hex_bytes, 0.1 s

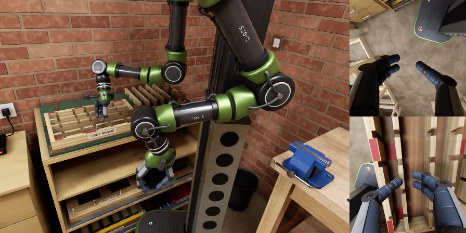R -323 568 953, -20 98 1, -54 -12 84, 19, tips 0 -19 144, 12 17 146, -12 17 146. L -36 543 509, -20 98 -4, 96 20 17, 32, tips 0 25 145, 12 -24 146, -12 -24 146. Base. Camera 1513, 3 49 87, 100 -7 0

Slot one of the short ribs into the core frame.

6E58967DC77A8196D0B3E8008008008008008008008008007FE8047FF800800800BE4800800800800800800800800800800800800
